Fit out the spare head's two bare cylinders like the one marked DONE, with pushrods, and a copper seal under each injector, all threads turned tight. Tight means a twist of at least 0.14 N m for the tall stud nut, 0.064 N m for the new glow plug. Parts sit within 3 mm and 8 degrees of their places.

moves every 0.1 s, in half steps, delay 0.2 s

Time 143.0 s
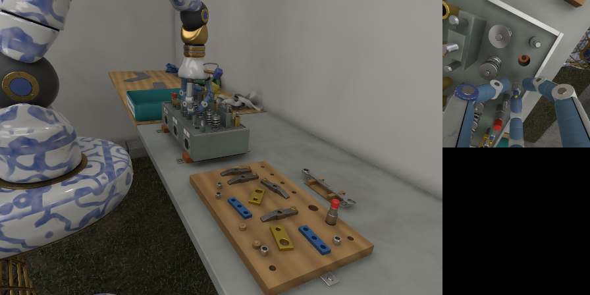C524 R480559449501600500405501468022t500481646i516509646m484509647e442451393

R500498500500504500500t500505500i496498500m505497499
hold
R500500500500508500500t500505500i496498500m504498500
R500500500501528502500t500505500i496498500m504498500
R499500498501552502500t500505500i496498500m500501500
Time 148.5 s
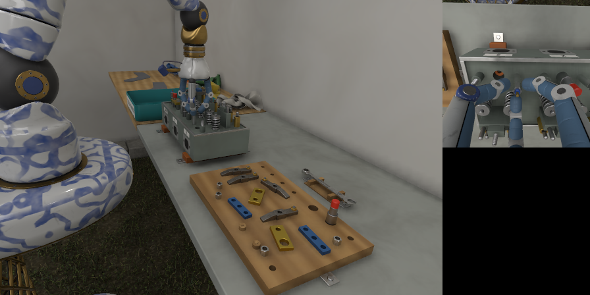C524 R480559449501600501496499600021t500482647i516509646m483509647e435450398

R500500500500386500500
R500500500500386500500
R499500498499386498500e506500495
R500498500499388498500
R500498500500386500500
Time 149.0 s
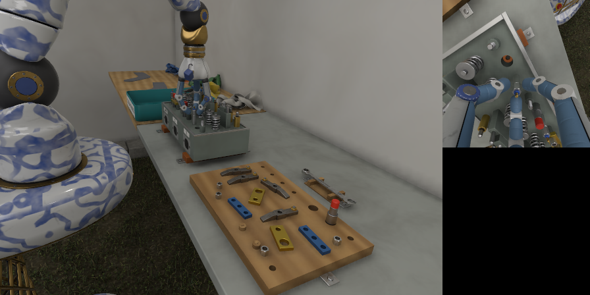C524 R480559449500600501412500547021t500482647i516509646m483509647e439451395

R502500499500394500500
R500500500500432500500
hold
R500500500500496500500
hold
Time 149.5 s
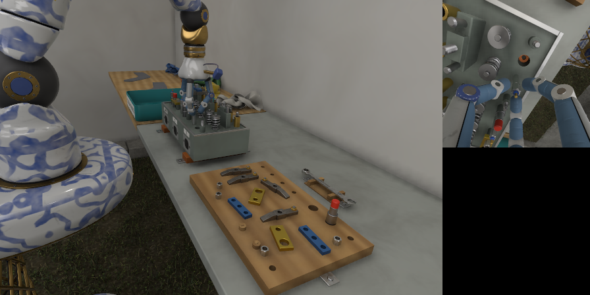C524 R480559449500600501405501468021t500482647i516509646m483509647e441451393

hold
R500498500500502500500t500503500i498499500m503499500
Rt500505500i496498500m505497500
R500500500500504500500t500505500m505497500
R500500500500510500500t500505500i496498500m505497500
R500500500500528500500t500505500i496498500m506497500
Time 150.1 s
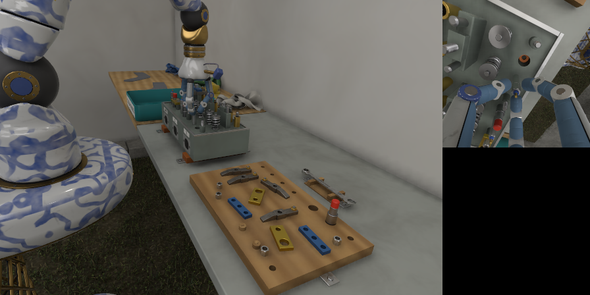C524 R480559449500600501405501468017t500484647i515508647m485508647e442451393

R499500498500550500500t500501500i496498500m501500499
R499500498500578500500i495497500
R499500498500598500500t500509495i491495494m512492493
R500500500500608500500t500518490i482490487m522487486
R500500500500612500500t500524486i475486480m529482479
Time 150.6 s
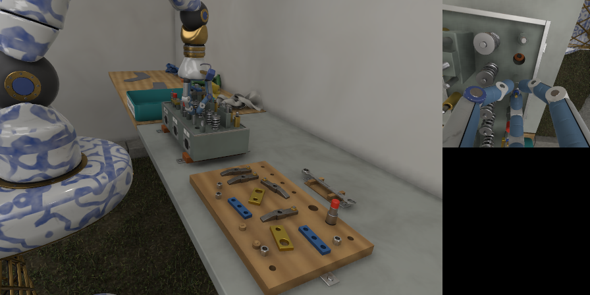C524 R480559449501600501400500504010t500487648i511506647m488507648e440451394

R500500500500612500500
R500498500501610502500t500521487
R500498500501610502500
R502498499500610500500
R502498499500610500500
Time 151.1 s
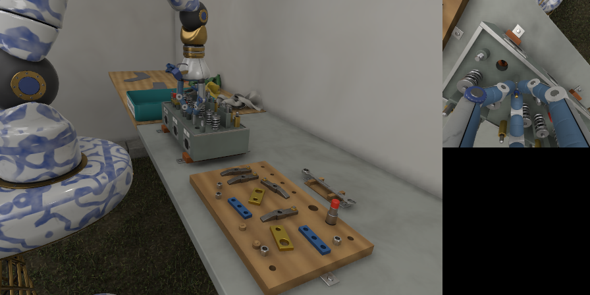C524 R480559449501600501449500586006t500490646i509505646m490507647e437451396

R502498499502610499500
R502498499502610499500e482500514
R502498499501610502500i475487481m525482480
R502498499501610502500
R502498499501612502500
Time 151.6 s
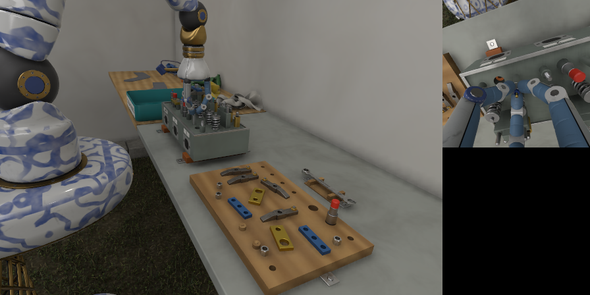C524 R480560449501600501545499589006t500490646i510505646m491507647e434450399

R502498499500612500500
R502498499500610500500
R501498497502610499500
R503498496502604499500
R503498496500566500500
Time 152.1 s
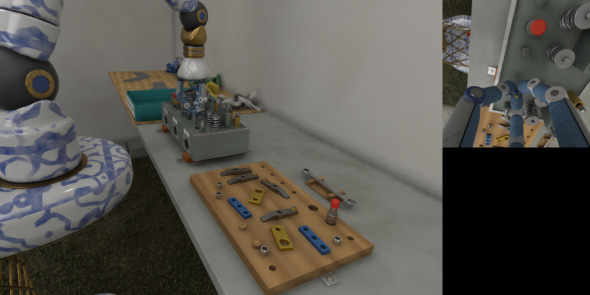C524 R480560449501600501600499509006t500490646i510505646m490506647e431451402

R501498497500524500500
R501498497500504500500
hold
R501498497500504500500
R501498497500526500500i474488481
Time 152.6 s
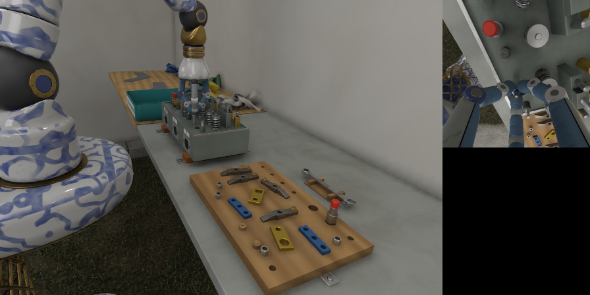C524 R480560449501600501592499460006t500489646i510505646m490506647e429451404

R501498497500550500500
R501498497500564500500
R501498497500564500500
R501498497502540499500
R501498497502514499500m524482481
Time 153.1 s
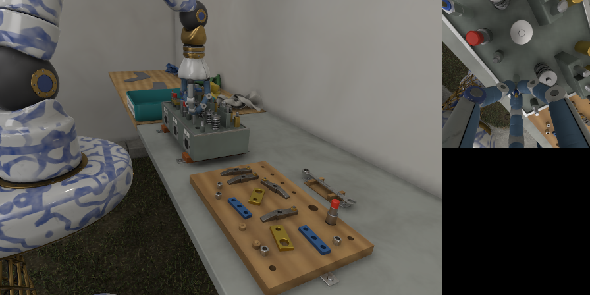C524 R480560449501600501575500434006t500489646i510505646m490506647e428451405

R501498497500502500500
hold
hold
R501498497500520500500
R501498497500538500500
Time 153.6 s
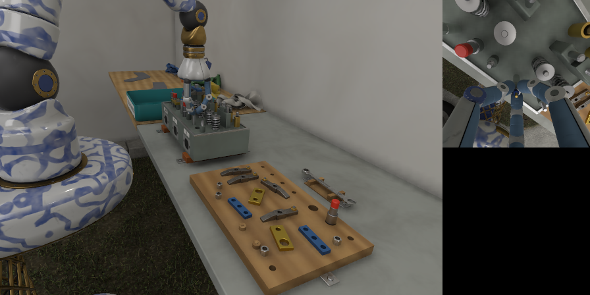C524 R480560449501600501562500421006t500489646i510504646m491506647e427452405

R501498497500530500500
R501498497500512500500i473490480m523480481
hold
hold
Rt500511494i485495491m512489492
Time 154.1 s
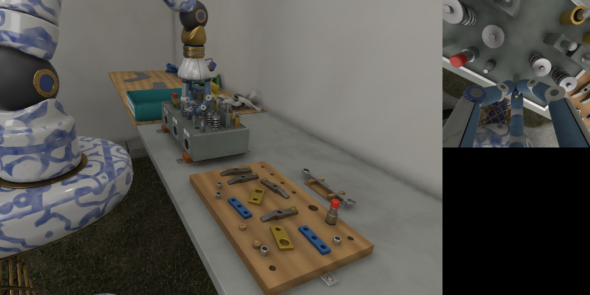C524 R480560449501600501546500411006t500489646i510504646m491507647e427452406

Rt500501500i500499500m501500500
Rt500499500i501500500m499501500
R501492497t500499500i501501500m499501500
R501470497t500499499i501501499m498501499
R503448494t500499499i502502500
R520440474t500493499i506505500m493504500
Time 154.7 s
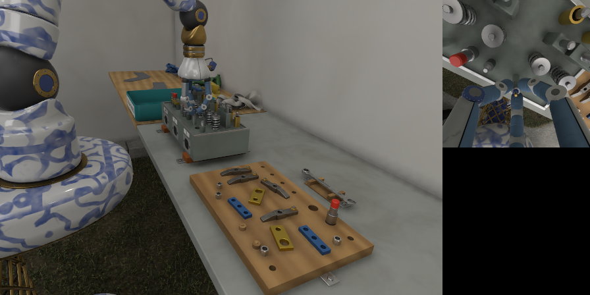C524 R480559449501600501546500411011t500486648i512504647m489508647e427452405

R542446451m493503500
R561474430i504504500e512496480
R568502422500498500500
R571518420m499500500
R572522417
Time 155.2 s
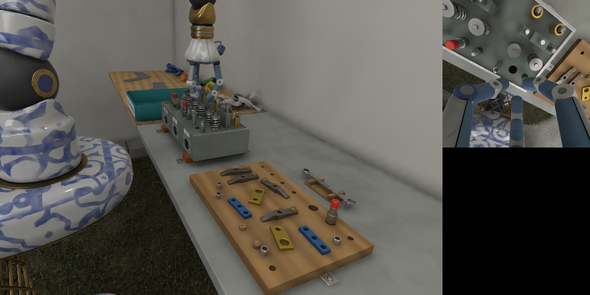C524 R488547439501600501546501411024t500479646i517509646m483511646e427448398

R572522417
R571522420498498501500
R573522419
R572522417499498498500
R572522417
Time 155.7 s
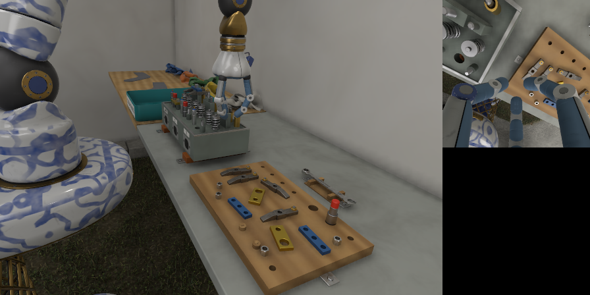C524 R507552418500600501547501412026t500479646i518510646m482511646e437452399

R570522418
R571522420500498500500
R570522418
R572522417
R573522419499498498500
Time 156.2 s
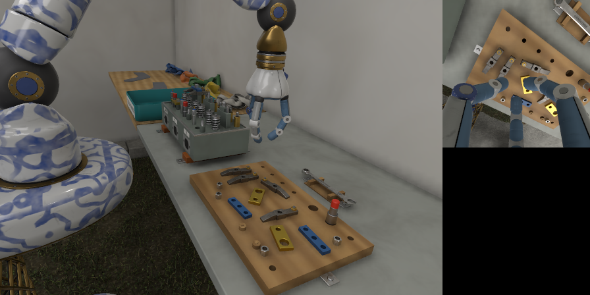C524 R526558397500600501549501413026t500479646i518510646m482511646e454458397

R573522419
R570524418
R569526421499498498500
R568528426
R551528442
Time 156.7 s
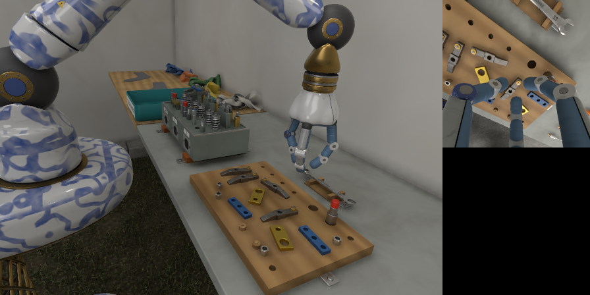C524 R545564375499600501550501413026t500479646i518510646m482511646e472470390

R534526462
R516516483
R506506495
hold
hold
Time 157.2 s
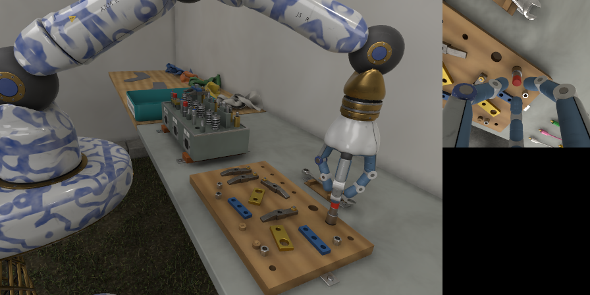C524 R557571362500600501551501414026t500479646i518510646m482511646e483482382

R500512504
R500524504
R500524504498498501500
R500518500
R500512500
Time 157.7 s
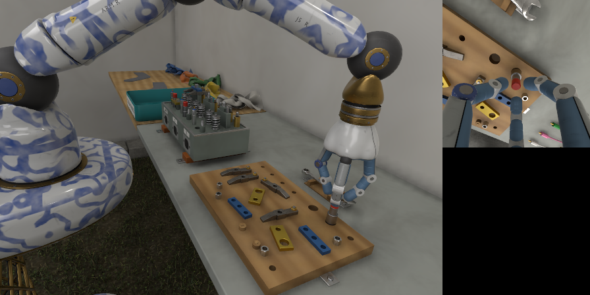C524 R557574362500600501551500414026t500479646i518510646m482511646e484483382

R500506500e502506508
hold
hold
hold
Rt500502500i498499500m502499500
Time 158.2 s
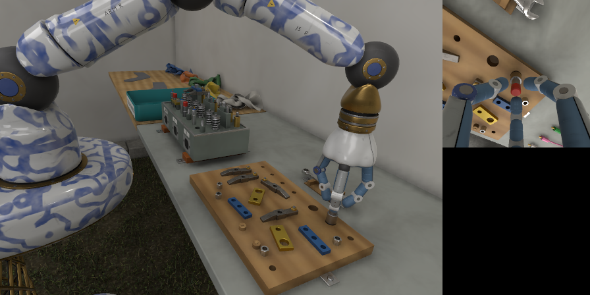C524 R557577362500600500551500414026t500479646i518510646m482511646e484485383

Rt500504500i496498500m504497500
R500500500t500504500
Rt500504500i496498500m504497500
Rt500504500i496498500m504498500
Rt500504500i496498500m504498500
Rt500504500i496498500m505498500
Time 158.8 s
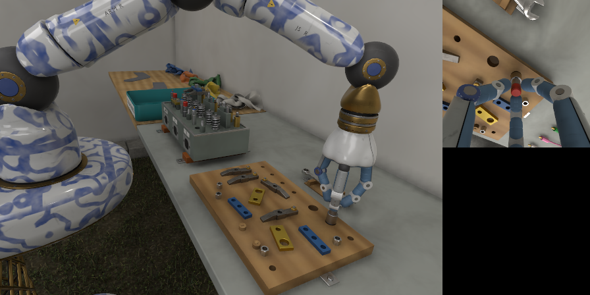C524 R557577362500600500551500414016t500484646i514508646m486508647e484485383

Rt500500499i499499499m502499499
Rt500505498i493496496m507496496
Rt500510495i487492492m513492492
Rt500513494i484491490m516491490
hold
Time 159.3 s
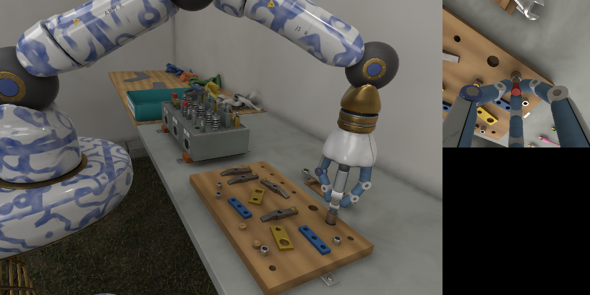C524 R557577362500600500551500414011t500486646i512507646m489506647e484485383

hold
R498472501t500511494
R494444505
R472432528500496500500i486491491
R449438554500492500500
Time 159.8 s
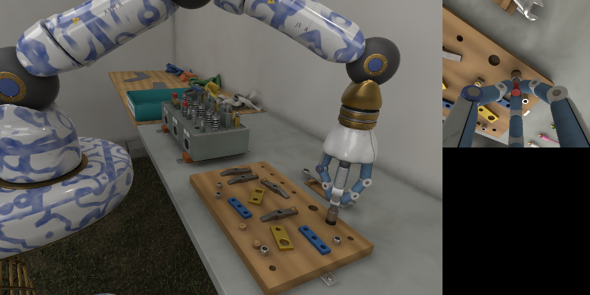C524 R557573362500600500551500414009t500487646i511506646m489506646e484484383

R436448572500488500500
R430460577500488500500
R428468578501488502500
R426468579501488502500
R426468579501488502500
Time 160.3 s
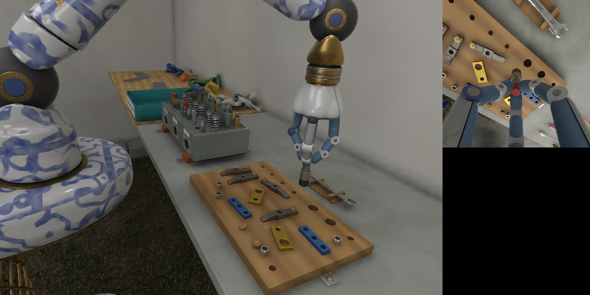C524 R543560378501600500558499419009t500487646i511506646m489506646e470468390

R426468579499488503500
R426470579499486503500
R426470579501486502500
R426468579501488502500
R428468578501488502500
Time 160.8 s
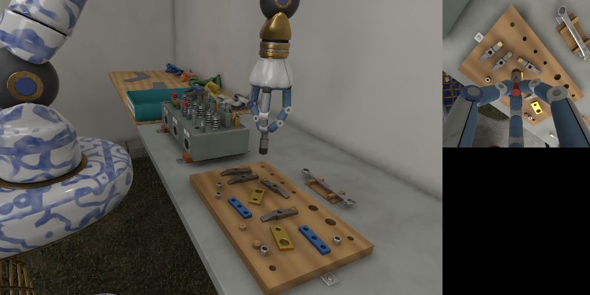C524 R523552399501600500567499426009t500487646i511506646m489506646e451456395

R428470578501488502500
R428470578500488500500
R428468578498486501500
R428470578499486503500
R429476580501488502500
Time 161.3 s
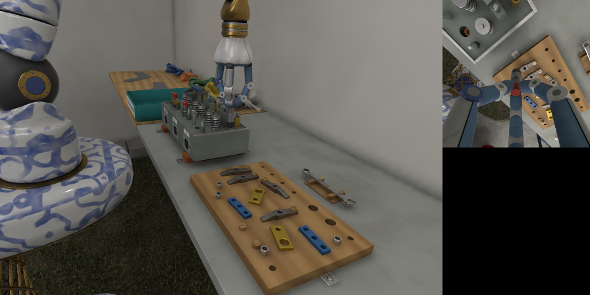C524 R504544419501600500575499434009t500487646i511506646m489506646e435449393

R430488577501488502500
R439522568501488502500
R452554554501490502500
R471562531501494502500
R488552511
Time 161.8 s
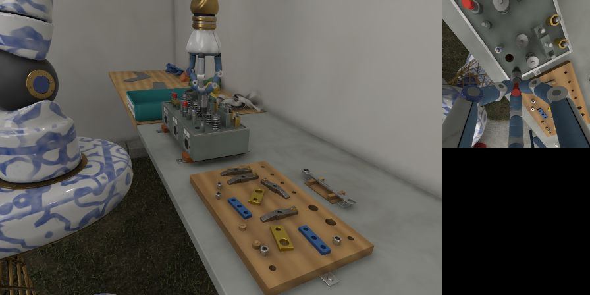C524 R486543439500600500582499443009t500487646i511506646m489506646e427447393

R498530501
hold
hold
R499498498
R499500498
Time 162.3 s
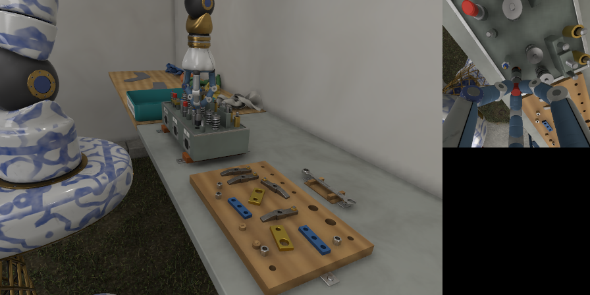C524 R484552442500600500583500445009t500487646i511506646m489506646e429449398

R501504497
R501510497
R501512497
R500512500e498502510
R500510500e498502510
R500510500i487490491m516493490e499502507
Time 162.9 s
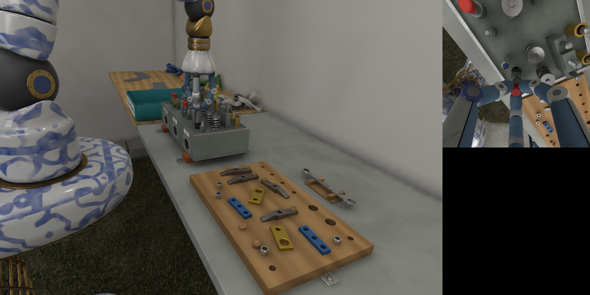C524 R484554441500600500583500445009t500487646i511506646m489506646e429449398

R502512499
R500514500
R500514500
R499510498
R499506498
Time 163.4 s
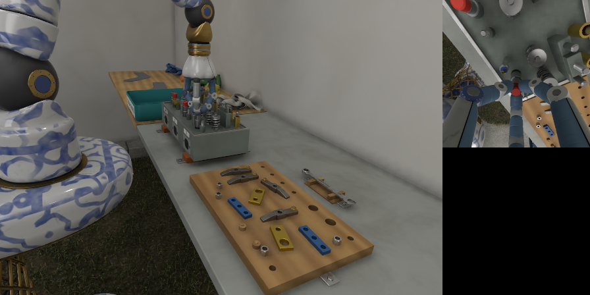C524 R484558441500600500583500445009t500487646i511506646m490506646e430450400

R500504500502500499500
hold
hold
R500500500
hold
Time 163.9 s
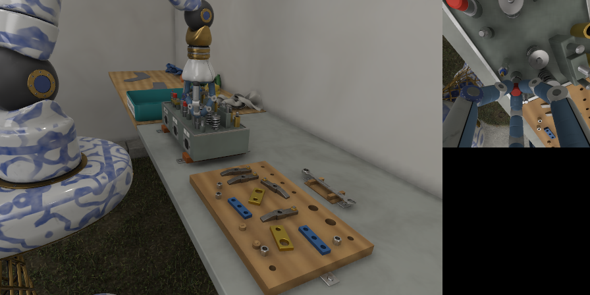C524 R484559441500600501583500445009t500487646i511506646m490506646e430450401

hold
Ri486491491m514492491
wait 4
Ri486492492m514492492
R500502500t500505498i493496497m507496497
Rt500499500i500499500m501500500
Ri501500500m499500500
R500498500t500498500i502501500m499501500
R500476500t500498499m498501499
R505454493500502500500t500497499i503502499m497502499
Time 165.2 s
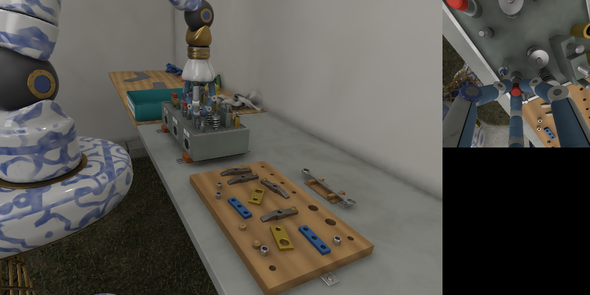C524 R484559441500600501583500445012t500485646i513507646m488507647e430450401

R525456469500512500500t500492500i507504500m492505500
R544474446500524500500i507505501
R557504432498532501500t500494501i506504501
R559526427498536501500
R559538427500536500500
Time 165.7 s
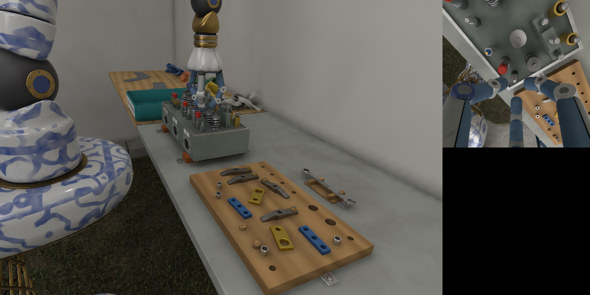C524 R490552434500600501576500435028t500478646i519511646m481511646e429448396

R557542427499536498500m499500500
R556548430499538498500
R553554437499538498500
R546566445499536498500
R534576457499534498500
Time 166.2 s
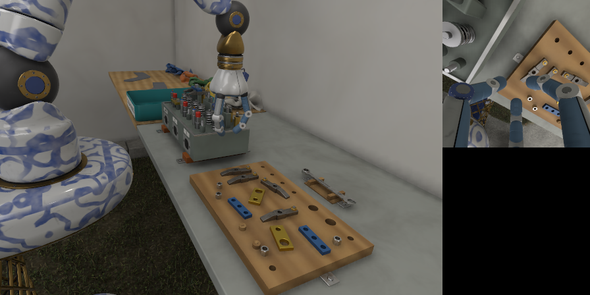C524 R505563415500600500550500413032t500476646i521512647m479512646e439452399

R522572473499522498500
R510556488
R502530495
hold
hold
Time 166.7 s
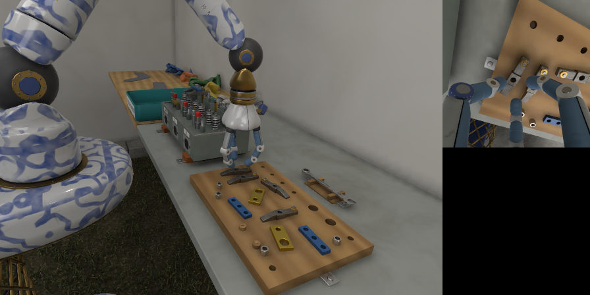C524 R512580407500600500532500405032t500476646i521512647m479512646e452461404

hold
R501512502
R499526503499498503500
R499526503
R501518502
